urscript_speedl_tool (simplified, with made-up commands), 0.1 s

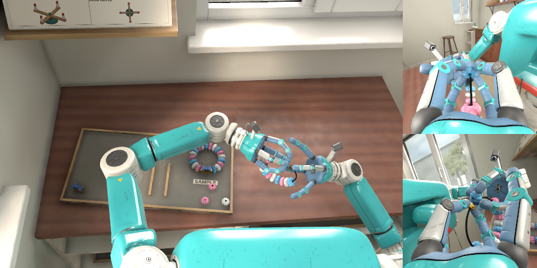R 285 855 490, -89 -42 -18, -46 81 37, 6, tips 0 -8 122, 76 0 122, 0 11 123, -76 0 122. L 263 843 502, 86 1 -51, -36 -69 -63, 22, tips 0 18 123, 17 0 122, 0 -18 122, -18 0 123. Base. Camera 1080, 3 82 57, 100 -4 0

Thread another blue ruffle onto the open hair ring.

right: speedl(in_tool([0.000, 0.000, 0.000, 0.00, 0.00, 0.00]), a=5)
right: rq_move(255)
right: set_thumb([0.000, 0.000, 0.000])
right: set_index([0.000, 0.000, 0.000])
right: set_middle([0.000, 0.000, 0.000])
right: set_ring([0.000, 0.000, 0.000])
left: speedl(in_tool([0.000, 0.000, 0.000, 0.00, 0.00, 0.00]), a=5)
left: rq_move(241)
left: set_thumb([0.000, 0.000, 0.000])
left: set_index([0.000, 0.000, 0.000])
left: set_middle([0.000, 0.000, 0.000])
left: set_ring([0.000, 0.000, 0.000])
set_base([0.000, 0.000, 0.00])
